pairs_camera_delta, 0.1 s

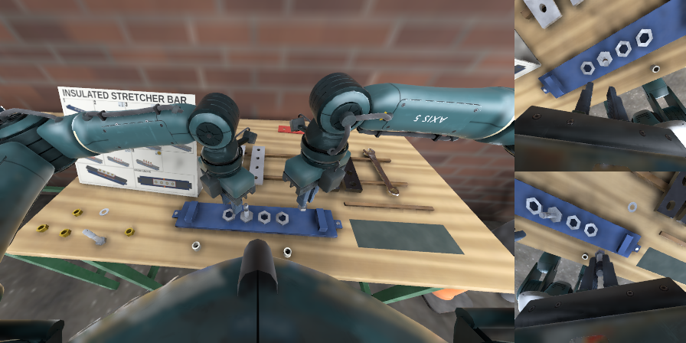R 104 58 372, 0 70 72, 85 -38 36, 10. L -58 73 394, 0 69 72, 71 51 -49, 26. Base. Head 0 46. Camera 453, 0 -70 -72

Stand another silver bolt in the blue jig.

R: position x=+1 y=+0 z=+0 rotation rx=+0.1 ry=-0.1 rz=+0.0 grip=-10 | L: position x=+0 y=+0 z=+0 rotation rx=+0.0 ry=+0.0 rz=+0.1 | base forward=-2 left=-32 turn_left=+6.9
